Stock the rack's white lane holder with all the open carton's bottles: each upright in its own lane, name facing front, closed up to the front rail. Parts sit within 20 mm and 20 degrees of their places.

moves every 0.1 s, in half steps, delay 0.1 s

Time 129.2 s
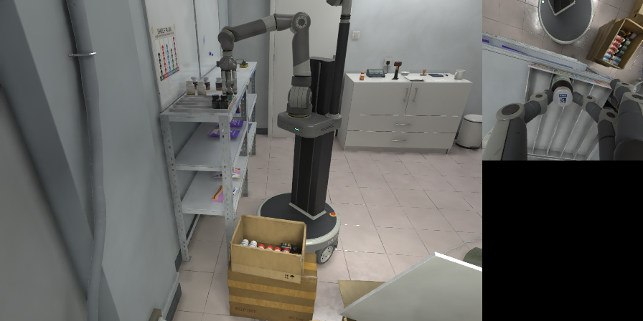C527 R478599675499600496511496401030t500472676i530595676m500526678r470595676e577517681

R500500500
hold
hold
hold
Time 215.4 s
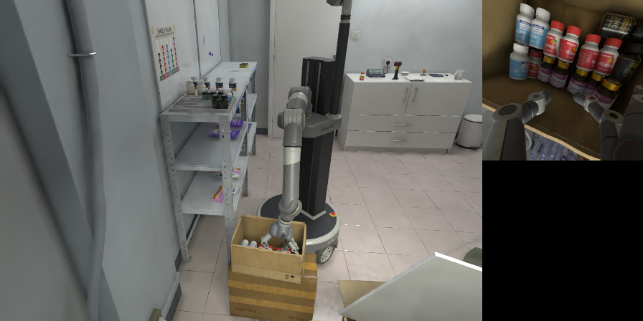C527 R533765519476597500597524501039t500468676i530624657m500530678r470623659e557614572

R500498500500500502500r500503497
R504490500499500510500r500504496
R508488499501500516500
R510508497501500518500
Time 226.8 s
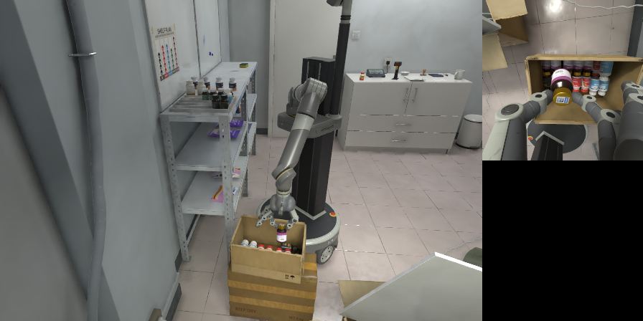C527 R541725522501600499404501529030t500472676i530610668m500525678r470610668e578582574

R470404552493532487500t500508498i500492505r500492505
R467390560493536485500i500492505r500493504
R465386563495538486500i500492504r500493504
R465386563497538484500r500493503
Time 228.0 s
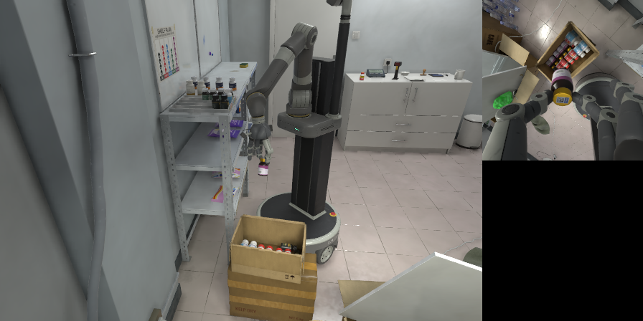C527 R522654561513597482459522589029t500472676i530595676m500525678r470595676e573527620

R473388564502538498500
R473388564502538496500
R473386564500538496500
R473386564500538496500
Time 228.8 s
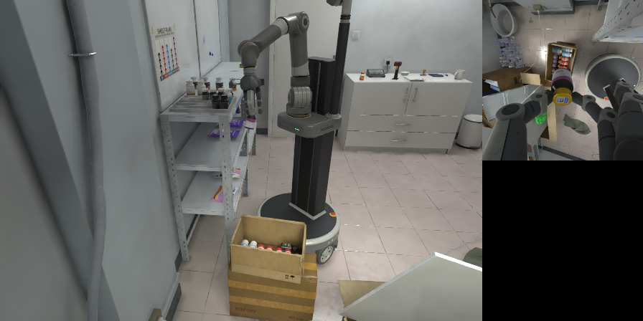C527 R509606590505597474516524596029t500472676i530595676m500525678r470595676e573516674

R442402570499536490500e499506532
R440404573499538488500e503502514
R440408577497538488500e504500502
R441418586497536488500e502498494
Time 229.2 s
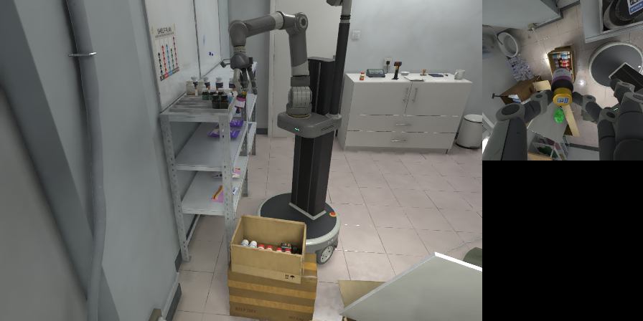C527 R497584605505595470544524586029t500472676i530595676m500525678r470595676e573517683

R442430596497536486500e499498488
R445442606497538486500e497498484
R449456610497536486500e496498480
R462474605499532488500
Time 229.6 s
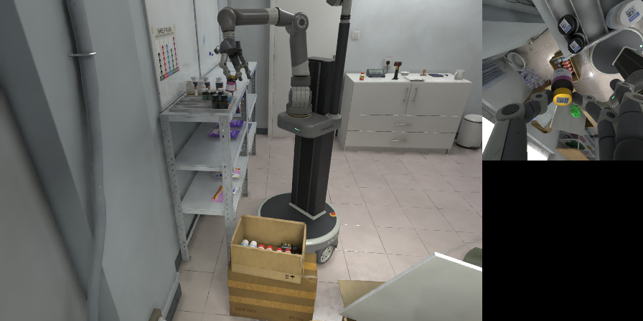C527 R485570627506594466568521570029t500472676i530595676m500525678r470595676e574517682

R470488594499528488500e497494458
R477494586499524490500e492492427
R484496575501520492500e487496413
R491498567501518492500e477500412
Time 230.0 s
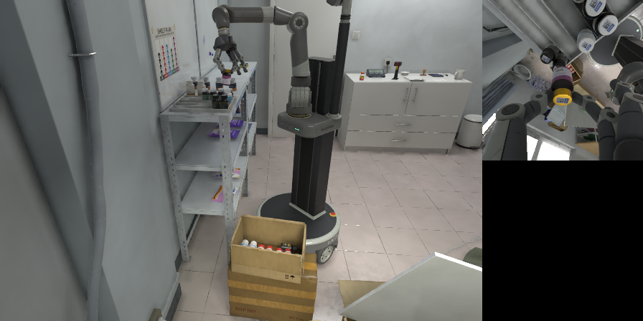C527 R479568647507592462582516554029t500472676i530595676m500525678r470595676e572516674

R493498564499518492500e468506423
R493500566499518492500
R496500570499518490500
R500500578499520490500
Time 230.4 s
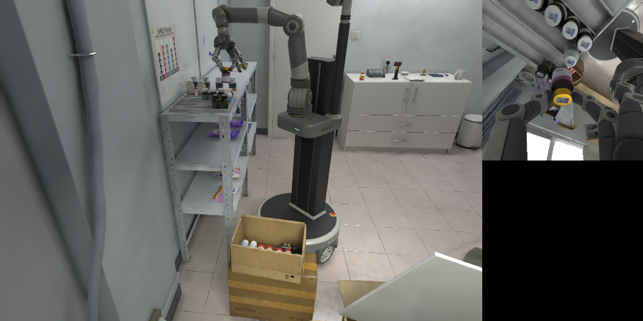C527 R477567661507592460590511542029t500472676i530595676m500525678r470595676e566517658

R500502580499520490500
R501508586499520490500
R504516595499518490500
R511522589499514492500
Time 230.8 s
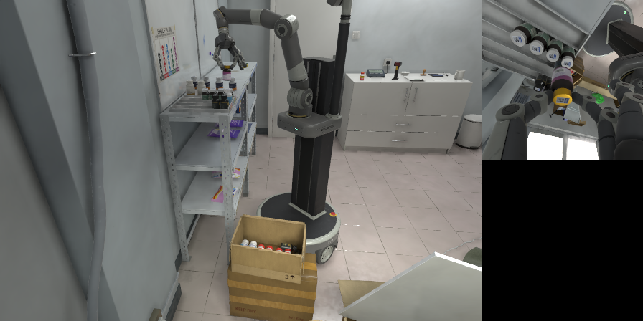C527 R477569680508590458596504528029t500472676i530595676m500525678r470595676e556519656

R517528568500508496500
R515524537
R509510513
hold
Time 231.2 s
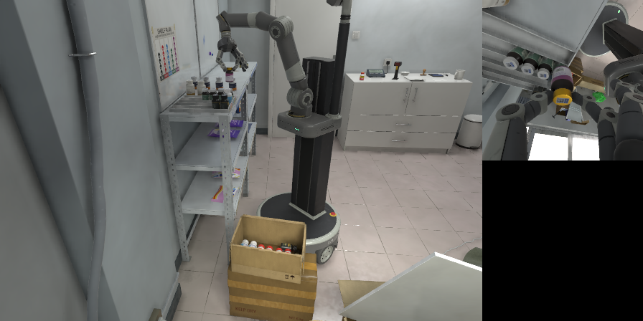C527 R480574692508590457597502523029t500472676i530595676m500525678r470595676e550521659

hold
hold
R500522502492500499500
R502546504484502501500
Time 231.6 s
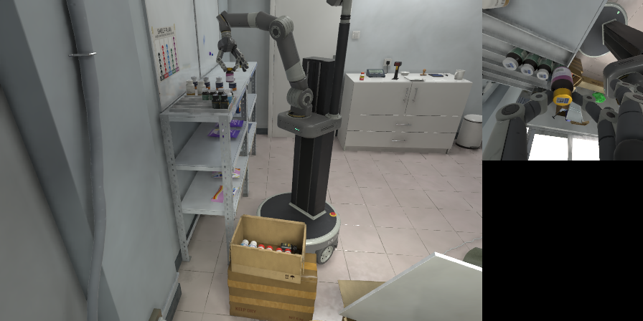C527 R480574692508590457597502523029t500472676i530595676m500525678r470595676e550521659

R500562506486502501500
R500564504490500501500
R502562500
R500554500
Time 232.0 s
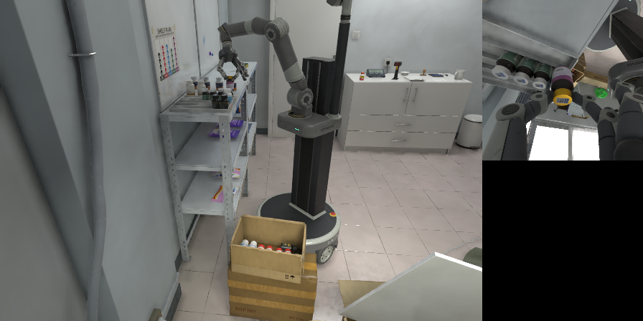C527 R480588693508585448597505522029t500472676i530595676m500525678r470595676e544523659

R500536500
R500522502
R501516508
R503514512502500500500
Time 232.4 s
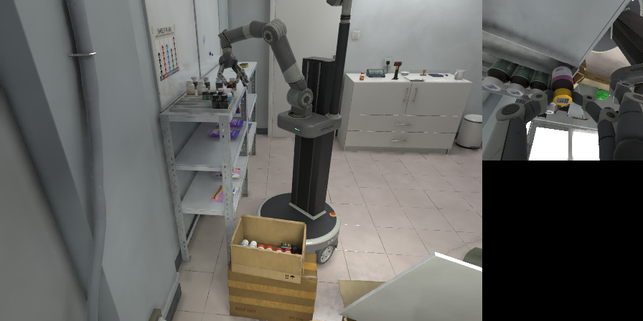C527 R481595693508585448597505522029t500472676i530595676m500525678r470595676e541525657

R502512502508500499500
R501514490516500497500
R500514476526500496500e522496454
R500512470530500496500e538492455
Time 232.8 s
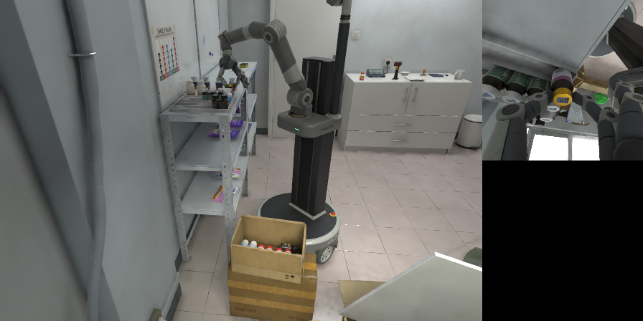C527 R481599693509589455597501522029t500472676i530595676m500525678r470595676e541525653

R500508478522500498500e531494468
R501504490512500499500
hold
hold
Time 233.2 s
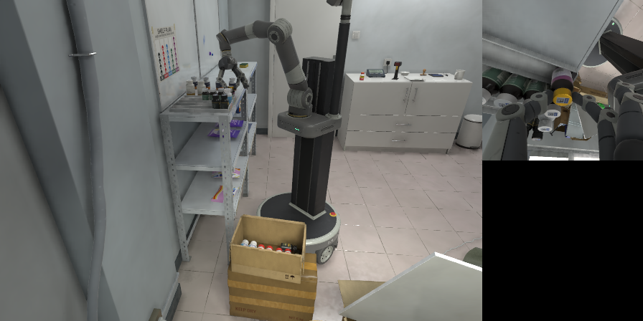C527 R481601689510594468597497522029t500472676i530595676m500525678r470595676e547524646

R500500500
R500500500
Rt500506498m500491497
Rt500502499m500497499
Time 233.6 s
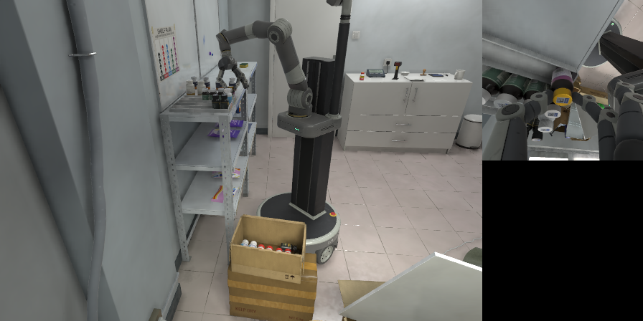C527 R481601689510594468597497522029t500472676i530595676m500525678r470595676e547524646

Rt500499500m500501500
Rt500498500m500502500
Rt500497500m500503500
Rt500497500m500503500
Rt500497500i500502499r500502499
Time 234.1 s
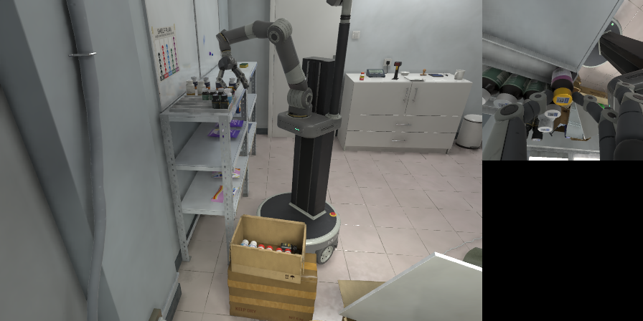C527 R481601689510594468597497522034t500470676i530595676m500528678r470595676e547524646

Ri500504498r500504498
R500496500i500515492m500501500r500516492
R500472500i500517491r500520489
R500448496i500516490r500516490
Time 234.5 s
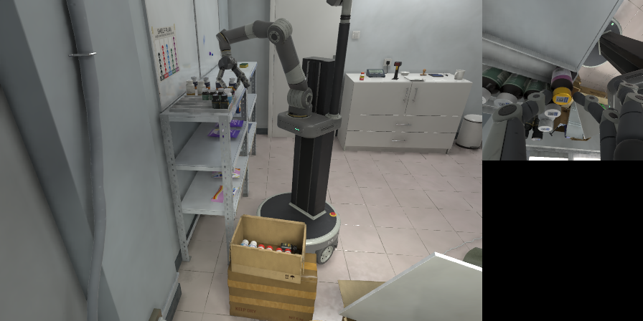C527 R481600689511594468597497522039t500468676i530603672m500530678r470605671e547524646

R499436482500494500500i500515490r500514489
R493438457498488502500i500512491r500510492
R486462419498476506500i500508493r500508494
R485488386497466508500i500503497r500504497
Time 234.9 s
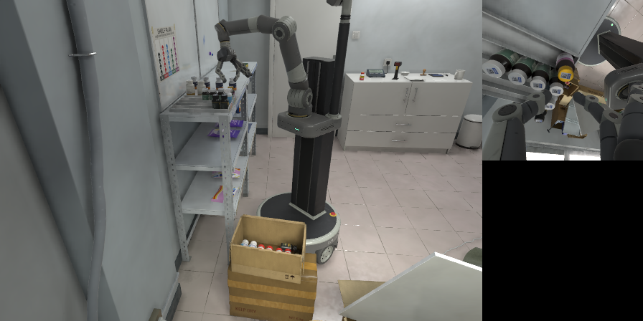C527 R480588685511594469596498526039t500467676i530621660m500530678r470620660e553521649

R488500369497460508500i500503497
R494500369497460508500
R506500374497462508500e547486516
R518500377497462508500i500505496e549484536
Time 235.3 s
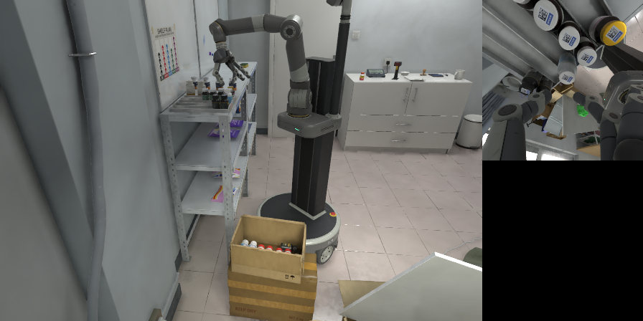C527 R478586655514595472583504555039t500467676i530621660m500530678r470624657e561520645

R528500378495462508500e542484555
R534502374496462506500i500503497e531486561
R542502379496462506500e519490566
R550504382493460507500e512494553
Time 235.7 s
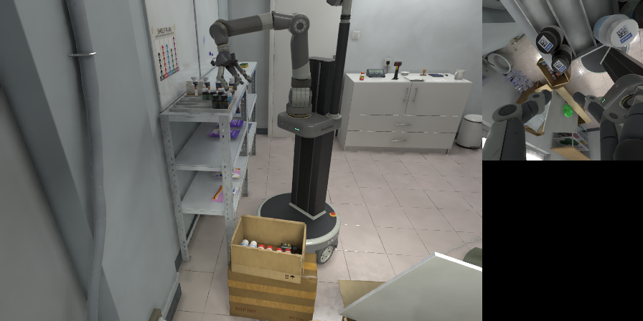C527 R485587628517595474563509577039t500467676i530625657m500530678r470624657e570517655

R553512384493460507500e508498527
R555526386494460506500e504500494
R547542391494460506500e507504456
R538558395494460506500e510508425
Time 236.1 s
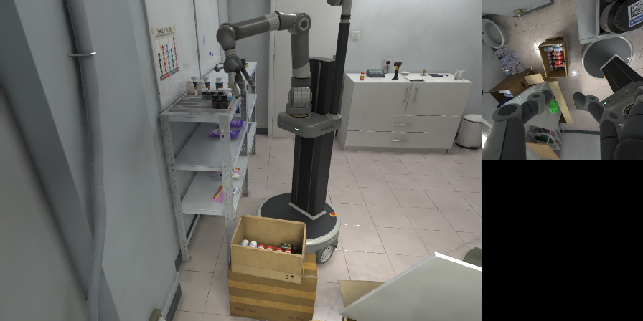C527 R497591602521595477536515592039t500467676i530625656m500530678r470624657e572516660

R532574398494462506500e507514410
R526588406494462506500e503520408
R520598421492460505500e497524413
R518606431492460505500e492528419
